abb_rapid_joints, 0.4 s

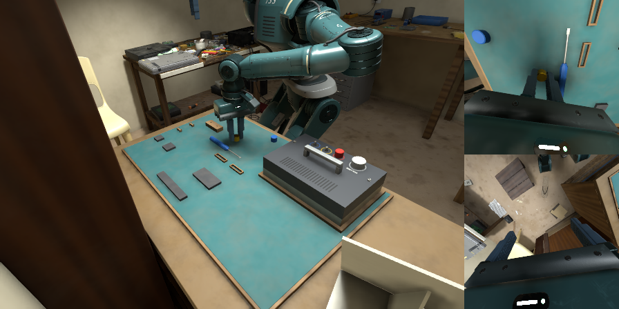R joints 139 52 -109 113 -55 97 -121, 357 -215 307, 0 0 -100, 0 100 0, 110. L joints 71 85 -82 122 -98 81 137, 345 369 42, 1 0 -100, 99 16 1, 19. Torso joints 357. Base. Camera 501 1058 477, -16 -80 -58, -97 24 -6
T_ROB_R: MoveAbsJ [139.1,51.6,-109.2,113.5,-55.0,97.4,-121.0], vmax, fine, tool0;
T_ROB_R: g_MoveTo 110.0;
T_ROB_L: MoveAbsJ [70.8,84.6,-82.3,122.1,-98.0,80.7,137.1], vmax, fine, tool0;
T_ROB_L: g_MoveTo 18.5;
Set_torso [357.4];
Set_base [0.0,0.0,0.0];

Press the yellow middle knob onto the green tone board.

T_ROB_L: MoveAbsJ [74.8,98.7,-79.2,126.4,-91.1,84.7,140.2], vmax, fine, tool0;
T_ROB_L: g_MoveTo 8.9;
Set_base [0.1,0.0,0.0];
